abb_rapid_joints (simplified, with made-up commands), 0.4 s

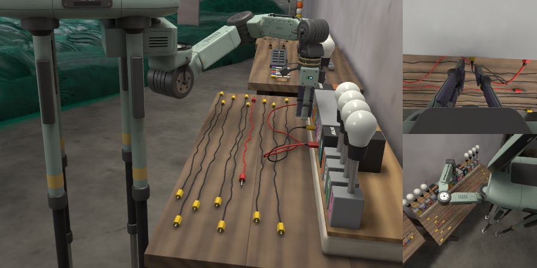R joints -36 109 76 114 -113 -95 -60, 603 -178 132, 0 0 -100, -38 -93 0, 21. Torso joints 591. Base. Camera -55 -1389 588, 25 90 -37, 97 -26 2
MoveAbsJ [-36.2,109.0,75.5,114.5,-113.1,-94.6,-59.5], v10, fine, tool0;
g_MoveTo 21.2;
Set_torso [591.0];
Set_base [0.0,0.0,0.0];

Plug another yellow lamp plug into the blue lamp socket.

MoveAbsJ [-50.1,109.5,69.5,121.2,-116.8,-96.1,-66.9], v300, fine, tool0;
g_MoveTo 34.2;
Set_torso [592.5];
